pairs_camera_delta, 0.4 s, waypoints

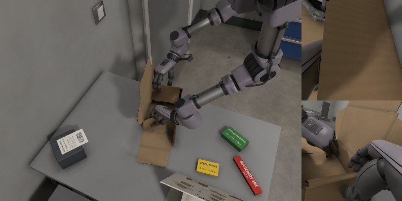R 64 -60 1251, -3 92 39, -80 21 -57, 43, tips 15 20 124, 23 78 126, 5 78 125, -11 41 66, -27 37 60. L 10 102 1184, -64 58 50, 33 80 -50, 0, tips 9 -39 124, 21 -51 125, 5 -50 124, -12 -44 55, -28 -41 51. Base. Camera 1012, -5 -62 -78

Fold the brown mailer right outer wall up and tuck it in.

R: position x=-1 y=+0 z=-8 rotation rx=-1.1 ry=-7.2 rz=-8.0 grip=-9 thumb thumb_x=+2 thumb_y=+1 thumb_z=-1 index index_x=+0 index_y=+3 index_z=+0 middle middle_x=+0 middle_y=+3 middle_z=+0 ring ring_x=+0 ring_y=+0 ring_z=+0 little little_x=+0 little_y=+1 little_z=+0 | L: position x=+9 y=+7 z=+14 rotation rx=+0.6 ry=+1.4 rz=-0.4 grip=+1 thumb thumb_x=+12 thumb_y=-37 thumb_z=-20 index index_x=-2 index_y=+18 index_z=-9 middle middle_x=+0 middle_y=+16 middle_z=-10 ring ring_x=+0 ring_y=+1 ring_z=+1 little little_x=+0 little_y=+0 little_z=+0
